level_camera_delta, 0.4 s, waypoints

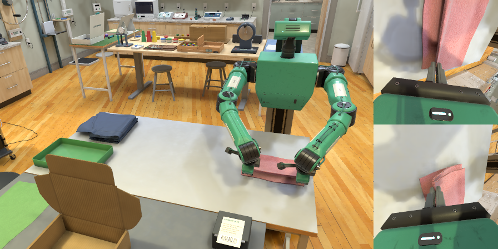R 263 819 1086, 18 81 56, 27 -59 76, 4. L 472 821 1015, 19 82 54, 26 -58 77, 4. Base. Camera 854, -2 47 88, 100 3 0

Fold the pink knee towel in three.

R499493502495499501521 L500494499498500501522 B500500500
